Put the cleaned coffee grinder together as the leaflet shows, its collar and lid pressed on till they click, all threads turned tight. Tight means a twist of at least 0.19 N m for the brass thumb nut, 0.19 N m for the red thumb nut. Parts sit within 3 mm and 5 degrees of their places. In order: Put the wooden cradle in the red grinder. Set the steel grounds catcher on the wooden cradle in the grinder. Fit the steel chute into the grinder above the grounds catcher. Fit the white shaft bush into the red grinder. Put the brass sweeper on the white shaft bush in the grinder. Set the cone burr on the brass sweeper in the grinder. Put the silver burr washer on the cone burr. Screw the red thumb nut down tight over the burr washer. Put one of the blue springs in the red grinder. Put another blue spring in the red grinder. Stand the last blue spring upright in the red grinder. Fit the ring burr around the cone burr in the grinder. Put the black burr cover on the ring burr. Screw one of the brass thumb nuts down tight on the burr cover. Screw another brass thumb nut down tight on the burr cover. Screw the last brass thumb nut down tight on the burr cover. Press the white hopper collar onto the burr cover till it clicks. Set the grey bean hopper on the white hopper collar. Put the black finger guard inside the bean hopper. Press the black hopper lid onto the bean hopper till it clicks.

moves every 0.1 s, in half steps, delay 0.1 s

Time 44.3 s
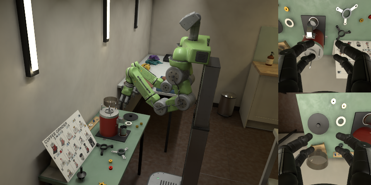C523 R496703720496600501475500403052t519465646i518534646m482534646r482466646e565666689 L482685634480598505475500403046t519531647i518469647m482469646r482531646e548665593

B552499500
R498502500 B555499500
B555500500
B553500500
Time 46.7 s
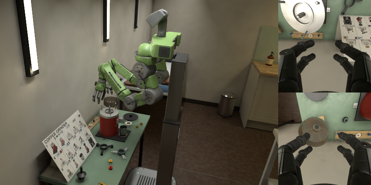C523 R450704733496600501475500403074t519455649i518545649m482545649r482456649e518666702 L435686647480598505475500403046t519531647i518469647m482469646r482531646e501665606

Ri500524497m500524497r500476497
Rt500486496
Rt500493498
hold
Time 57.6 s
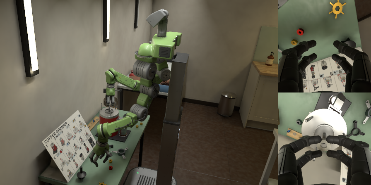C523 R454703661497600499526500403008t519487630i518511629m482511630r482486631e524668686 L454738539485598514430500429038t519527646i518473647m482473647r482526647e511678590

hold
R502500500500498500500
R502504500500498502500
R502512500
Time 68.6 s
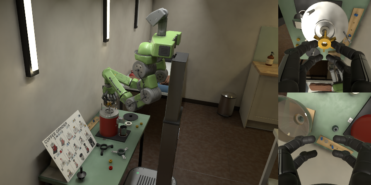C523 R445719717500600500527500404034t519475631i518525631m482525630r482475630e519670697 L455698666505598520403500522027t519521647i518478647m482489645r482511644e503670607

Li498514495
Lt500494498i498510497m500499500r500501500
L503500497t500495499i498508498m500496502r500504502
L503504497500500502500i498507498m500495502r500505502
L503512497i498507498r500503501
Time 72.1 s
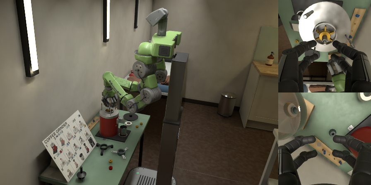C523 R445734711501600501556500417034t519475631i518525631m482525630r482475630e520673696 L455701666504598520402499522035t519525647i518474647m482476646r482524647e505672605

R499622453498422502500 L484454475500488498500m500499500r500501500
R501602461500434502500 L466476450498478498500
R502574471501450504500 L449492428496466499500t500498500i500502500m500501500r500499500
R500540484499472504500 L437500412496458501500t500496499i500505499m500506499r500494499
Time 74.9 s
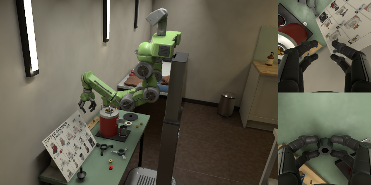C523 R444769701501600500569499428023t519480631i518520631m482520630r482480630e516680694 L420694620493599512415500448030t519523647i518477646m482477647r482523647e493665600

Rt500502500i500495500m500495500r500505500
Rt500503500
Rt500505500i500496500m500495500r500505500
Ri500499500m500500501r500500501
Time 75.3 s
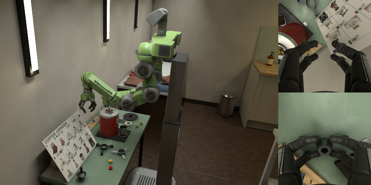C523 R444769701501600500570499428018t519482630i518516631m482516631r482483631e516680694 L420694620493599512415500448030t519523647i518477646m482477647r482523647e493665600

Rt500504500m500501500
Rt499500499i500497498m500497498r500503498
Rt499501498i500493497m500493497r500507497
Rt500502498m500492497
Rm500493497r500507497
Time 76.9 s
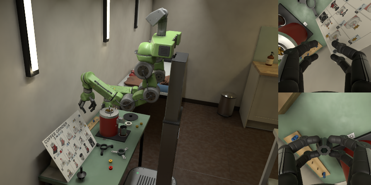C523 R444749702499600499578500437016t519483630i518515631m482516631r482483631e521678694 L420694620493599512415500448030t519523647i518477646m482477647r482523647e493665600

R507370476500472500500
R508374461500472498500
R511382442500474498500
R514392427500476498500
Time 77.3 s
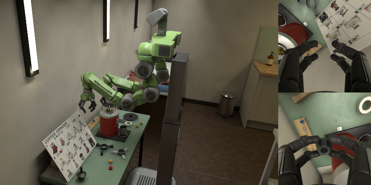C523 R446723696498600499589501454016t519483630i518515631m482516631r482483631e523672693 L420694620493599512415500448030t519523647i518477646m482477647r482523647e493665600

R517404412500478498500
R520416399499480496500
R526438391501484496500
R529460393502486498500e501466479 Le498502500
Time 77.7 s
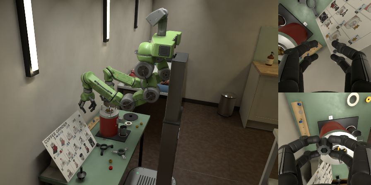C523 R449704678499600499595501467016t519483630i518515631m482516631r482483631e523664690 L420694620493599512415500448030t519523647i518477646m482477647r482523647e493665600

R525488414502490498500e505480485
R520508442500494498500e504498491
R514514472e503508495
Re502504500
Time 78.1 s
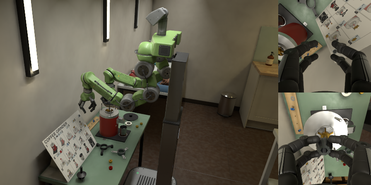C523 R454703662500600501596500473016t519483630i518515631m482516631r482483631e524661686 L420694620493599512415500448030t519523647i518477646m482477647r482523647e493665600

hold
hold
R502500500
R502504498498498502500
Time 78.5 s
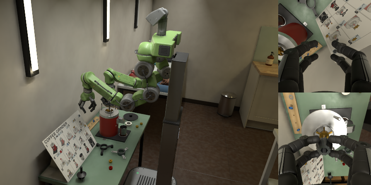C523 R454703662500600500596500473016t519483630i518515631m482516631r482483631e524661686 L420694620493599512415500448030t519523647i518477646m482477647r482523647e493665600

R502512498
R502522500500500500500
R502528502
R502526502
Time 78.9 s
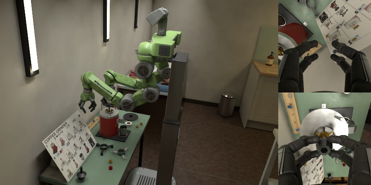C523 R454707661500600500597500474016t519483630i518515631m482516631r482483631e525663686 L420694620493599512415500448030t519523647i518477646m482477647r482523647e493665600

R502516500
hold
hold
hold
hold
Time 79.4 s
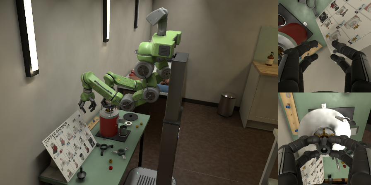C523 R454710661500600500596500474016t519483630i518515631m482516631r482483631e525665686 L420694620493599512415500448030t519523647i518477646m482477647r482523647e493665600

hold
hold
R502500500
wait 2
R504510499
R504518499
R502522500
R502516500
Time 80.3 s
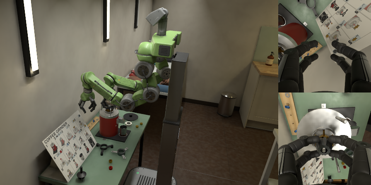C523 R454712662500600500597500474016t519483630i518515631m482515631r482483631e525666687 L420694620493599512415500448030t519523647i518477646m482477647r482523647e493665600

R504508499
hold
hold
R502500500t500502499i500496498m500496498r500506497
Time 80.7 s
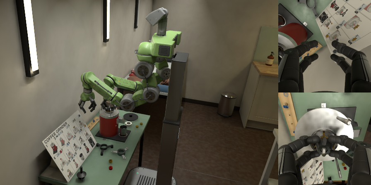C523 R454714661500600500597500474016t519483630i518515631m482515631r482483631e526667687 L420694620493599512415500448030t519523647i518477646m482477647r482523647e493665600

Rt500501500i500499500m500499500r500501500
Rt500499500i500501500m500501500r500499500
Rt500498500i500502500m500502500r500498500
Rt500497500i500503500m500503500r500497500
Rt500497500i500504500m500504500r500497500
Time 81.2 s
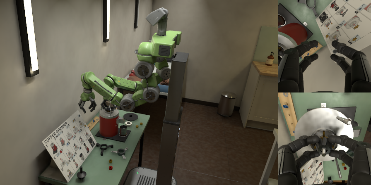C523 R454714661500600500597500474018t519482631i518516631m482516631r482482631e526667687 L420694620493599512415500448030t519523647i518477646m482477647r482523647e493665600

Rt500497500r500497500
R502498500t500499500i500503500m500503500
hold
Rr500500499
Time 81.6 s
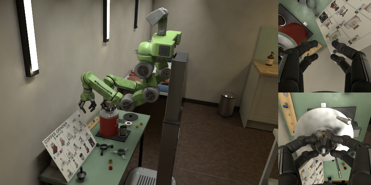C523 R454714661500600500597500474025t519479631i518520631m482520631r482479631e526667687 L420694620493599512415500448030t519523647i518477646m482477647r482523647e493665600

R502484500t500498500i500503499m500502499r500498499
R502460502
R502436502i500502500m500502500
R501424504500502500500
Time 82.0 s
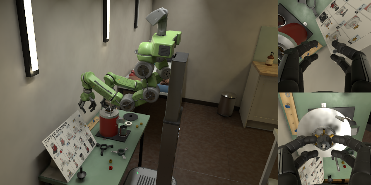C523 R454709661500600500596500474029t519477631i518523630m482522630r482477631e525666686 L420694620493599512415500448030t519523647i518477646m482477647r482523647e493665600

R493440522500510500500
R479476550498522500500e490478509
R460514577496538501500t499501500i500499500m500499500r500501500e480500513
R443542591496552501500t499504499i500496498m500496498r500504499e469520515 Le498498500
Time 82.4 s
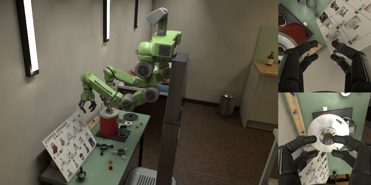C523 R451700668499600499593500463030t519477631i518523631m482523631r482477630e524659687 L420693620493599512415500448030t519523647i518477646m482477647r482523647e493665600

R436564595498558502500t500503500i500498500m500498500r500502500
R434576587498560502500t500501500i500498500m500498500
R438588578499562504500t500502499i500496499m500496499r500504499
R444598570501564504500t500499500i500499500m500499500r500501500
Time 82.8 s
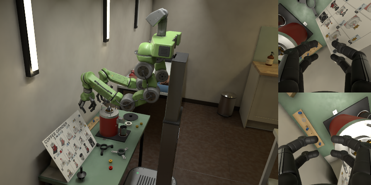C523 R437714687499600497570499429025t518480630i518521630m482520630r482479630e515665690 L420694620493599512415500448030t519523647i518477646m482477647r482523647e493665600

R449606563501564504500t500501500i500496499m500496499r500504499
R452610558501564506500t500500501i500501501m500501501r500500501
R454614552501566506500
R455616547499564506500
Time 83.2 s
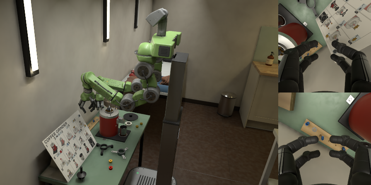C523 R426736700497600499531500405021t518481630i518518630m482518630r482482630e507672694 L420694620493599512415500448030t519523647i518477646m482477647r482523647e493665600

R460604540499558506500e450494516
R466584532501546506500
R478554521501532504500
R492524508
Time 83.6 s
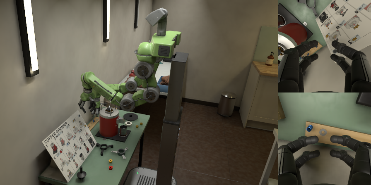C523 R418756708495600500494500400023t518481631i518519631m482519631r482481631e496671698 L420694620493599512415500448030t519523647i518477646m482477647r482523647e493665600

hold
R503500497
hold
hold
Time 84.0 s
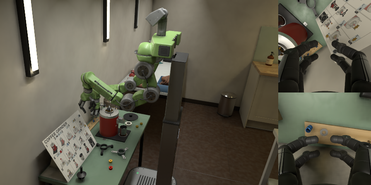C523 R418758708494600500491500400023t518481631i518519631m482519631r482481631e494671698 L420693620493599512415500448030t519523647i518477646m482477647r482523647e493665600

hold
hold
R500498500
R500498500
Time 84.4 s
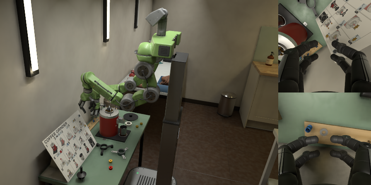C523 R417758708494600500491500400023t518481631i518519631m482519631r482481631e494671698 L420694620493599512415500448030t519523647i518477646m482477647r482523647e493665600

hold
hold
R500516502500498502500
R497534505
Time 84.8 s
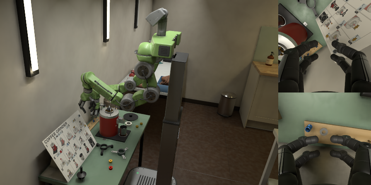C523 R417758708494600500491500400023t518481631i518519631m482519631r482481631e493670698 L420694620493599512415500448030t519523647i518477646m482477647r482523647e493665600

R498542502500498502500
R500536500
R504522499
R502506500
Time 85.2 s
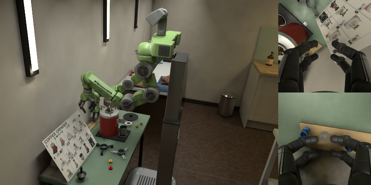C523 R416766709493600501492500400022t518481630i518519630m482519631r482481631e490669699 L420694620493599512415500448030t519523647i518477646m482477647r482523647e493665600

hold
Rt500502501i500498501m500497500r500503500
Rt500505501i500496501m500495500r500505500
Rr500505500
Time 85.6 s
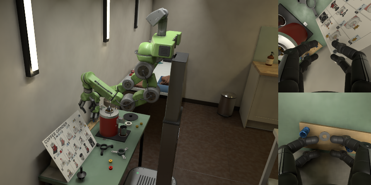C523 R416766709493600501492500400020t518482630i518519630m482518631r482482631e489669699 L420693620493599512415500448030t519523647i518477646m482477647r482523647e493665600

Ri500496501m500495500r500504500
Rt500498500i500500501m500499499r500501499
Rt500500499i500497498m500497498r500503498
Rt500501498i500495497m500496497r500504497
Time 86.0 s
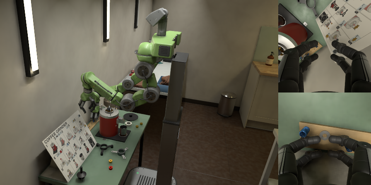C523 R416766709493600501492500400015t518484630i518516630m482513630r482486630e489669699 L420694620493599512415500448030t519523647i518477646m482477647r482523647e493665600

Rt500503499i500495498r500505498
Rm500497499
hold
hold
R504498501
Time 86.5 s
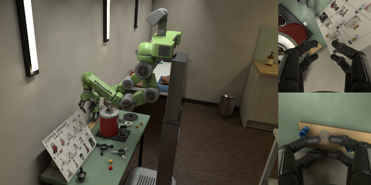C523 R416767709493600501492500400015t518485630i518516630m482509628r482491628e489669699 L420694620493599512415500448030t519523647i518477646m482477647r482523647e493665600

R504494501
R504490501t500504499i500493498m500499500r500501500
R502486500
R502488500
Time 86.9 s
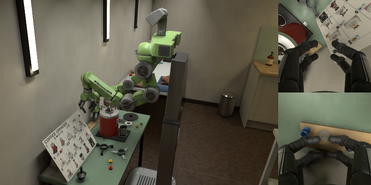C523 R416766709493600501492500400015t518485631i518515630m482509628r482492628e490670699 L420694620493599512415500448030t519523647i518477646m482477647r482523647e493665600

hold
hold
hold
R502476500
R504454499
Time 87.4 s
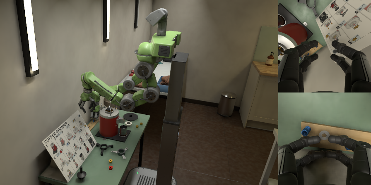C523 R416765709493600501492500400014t518485631i518515631m482508628r482492628e491670699 L420694620493599512415500448030t519523647i518477646m482477647r482523647e493665600

R518450496
R535462492
R562478484
R581488479
